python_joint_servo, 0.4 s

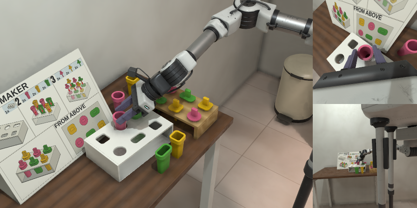R joints -35 96 -101 86 -127 50 65, 418 720 129, 20 72 -66, 96 -27 0, 45. Torso joints 627. Base. Camera -527 980 998, 71 -29 -65, -38 -92 -1
arm.servo_j([-0.605, 1.675, -1.763, 1.498, -2.219, 0.874, 1.138])
arm.gripper.move(0.045)
torso.move(0.627)
base.move(0.000, 0.000, 0.000)

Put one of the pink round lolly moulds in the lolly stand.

arm.servo_j([-0.612, 1.628, -1.791, 1.487, -2.281, 0.854, 1.168])
arm.gripper.move(0.032)
